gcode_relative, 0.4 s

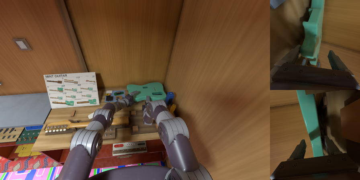R 676 -188 70, 97 -17 -16, -16 1 -99, 64. L 712 -85 86, 65 -69 -32, 23 -22 95, 94. Base. Camera 27 -9 843, 71 -7 -70, -10 -99 0

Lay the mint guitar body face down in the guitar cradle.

T1 G91 G1 X19.9 Y-3.9 Z-2.3
T2 G91 G1 X0.0 Y0.0 Z0.0 A0.0 B0.0 C0.0 S93.8
